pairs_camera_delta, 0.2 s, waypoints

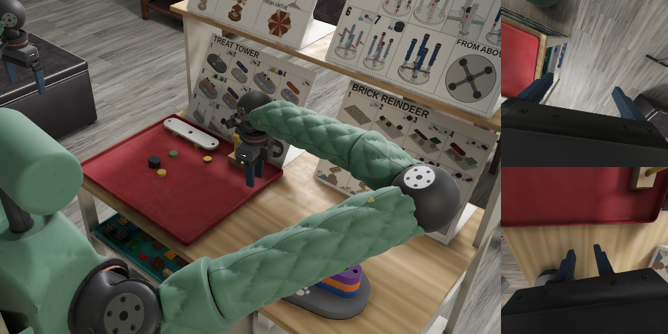R 10 28 1409, 0 80 60, 49 -52 70, 35. L -647 -240 1560, -1 80 61, -86 -32 40, 110. Camera 989, 1 -79 -61

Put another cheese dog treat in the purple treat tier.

R: position x=-30 y=-21 z=+42 rotation rx=+0.4 ry=-0.1 rz=+0.1 | L: position x=+0 y=+0 z=+0 rotation rx=+0.1 ry=+0.0 rz=+0.0
